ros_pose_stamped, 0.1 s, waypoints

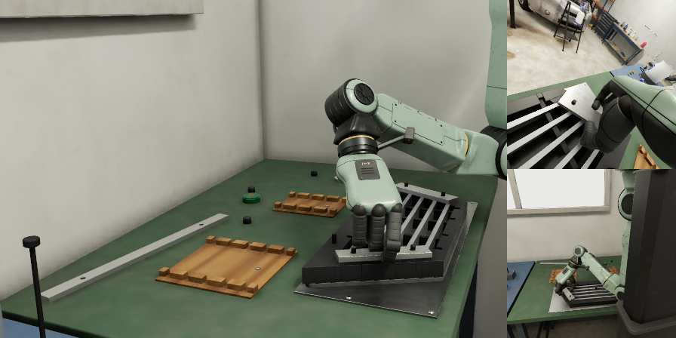R 285 291 40, -2 1 -100, -35 94 1, 16, tips 22 32 129, 23 79 131, 8 54 76, -13 52 67. Base. Camera 196 1175 417, 31 -92 -25, -95 -31 -4
pose: {position: {x: 0.2849, y: 0.2910, z: 0.0402}, orientation: {x: 0.176, y: -0.984, z: -0.005, w: 0.009}}
gripper: {position: 0.0155}
thumb: {thumb_x: 0.0220, thumb_y: 0.0319, thumb_z: 0.1294}
index: {index_x: 0.0231, index_y: 0.0794, index_z: 0.1307}
middle: {middle_x: 0.0080, middle_y: 0.0537, middle_z: 0.0761}
ring: {ring_x: -0.0133, ring_y: 0.0521, ring_z: 0.0675}
base: {forward: 0.0000, left: 0.0000, turn_left: 0.000}

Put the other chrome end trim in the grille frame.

pose: {position: {x: 0.2849, y: 0.2911, z: 0.0432}, orientation: {x: 0.176, y: -0.984, z: -0.005, w: 0.009}}
gripper: {position: 0.0221}
thumb: {thumb_x: 0.0221, thumb_y: 0.0252, thumb_z: 0.1304}
index: {index_x: 0.0221, index_y: 0.0852, index_z: 0.1307}
middle: {middle_x: 0.0080, middle_y: 0.0537, middle_z: 0.0771}
ring: {ring_x: -0.0133, ring_y: 0.0522, ring_z: 0.0675}
base: {forward: 0.0001, left: 0.0000, turn_left: 0.000}
